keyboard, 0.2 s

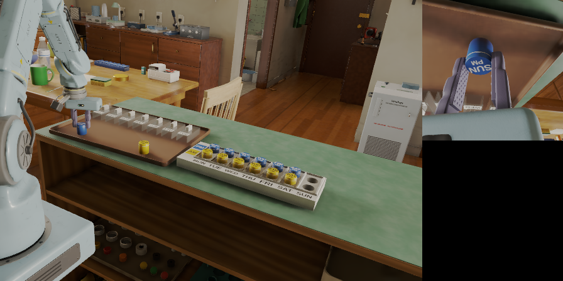R -394 425 1050, 0 100 1, -100 0 1, 29. Base. Camera 469, 3 39 92, 100 -8 0

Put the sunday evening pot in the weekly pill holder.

> d18 r22 s7 e2 x4
